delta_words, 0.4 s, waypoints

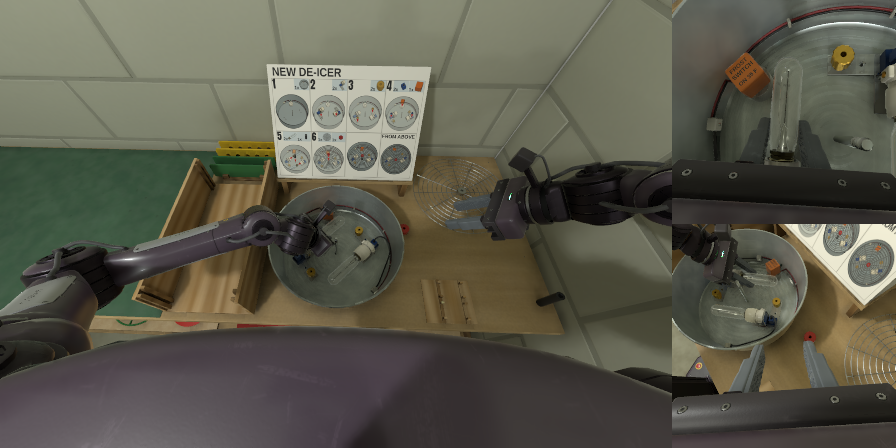R 250 435 281, -55 76 34, 53 0 85, 43. L -38 642 349, 23 84 48, 67 22 -71, 31. Base. Camera 685, 0 86 51, 100 0 0

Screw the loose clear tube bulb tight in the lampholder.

R right 0 L left 1 away 1 tipnear 20 tipright 19 close 3 B500499500
